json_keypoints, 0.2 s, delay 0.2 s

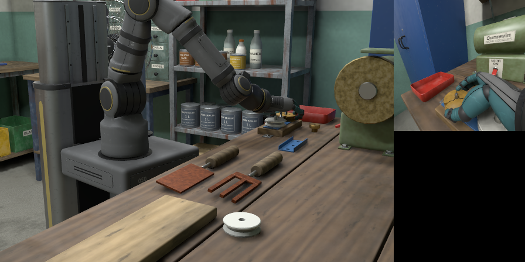R 369 328 37, -31 75 -59, 89 45 10, 46, tips 13 11 104, 18 66 105, 3 72 105. Base. Camera 1025 -797 312, -64 73 -25, 75 66 0
{"arm": {"points": [405.5, 238.6, 107.7, 339.4, 313.5, 33.6, 397.8, 342.8, 40.3], "thumb": [13.3, 10.8, 104.4], "index": [18.0, 66.2, 104.9], "middle": [2.8, 72.0, 105.1]}, "base": [0.0, 0.0, 0.000]}

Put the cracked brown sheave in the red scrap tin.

{"arm": {"points": [406.1, 241.3, 136.4, 346.9, 319.5, 62.9, 391.5, 341.8, 67.7], "thumb": [13.2, 28.3, 101.9], "index": [17.0, 56.7, 104.1], "middle": [3.8, 60.5, 103.1]}, "base": [-0.1, 0.2, 0.000]}
